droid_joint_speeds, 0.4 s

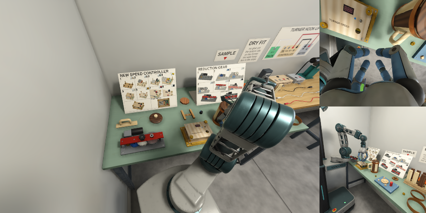R joints 71 -10 -18 132 0 66 66, 230 -356 155, 1 0 -100, -58 -81 0, 32, tips 0 -25 158, 25 0 157, 0 26 158, -26 0 158. Torso joints 575. Base. Camera 15 133 699, 65 -26 -71, -37 -93 0

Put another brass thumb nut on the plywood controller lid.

[0.50, -0.37, 0.36, -0.30, -0.01, -0.05, -1.96, 0.80, 0.000, 0.000, 0.000, 0.000, 0.000, 0.000, 0.000, 0.000, 0.000, 0.000, 0.000, 0.000, 0.000, 0.000, 0.000, 0.000]
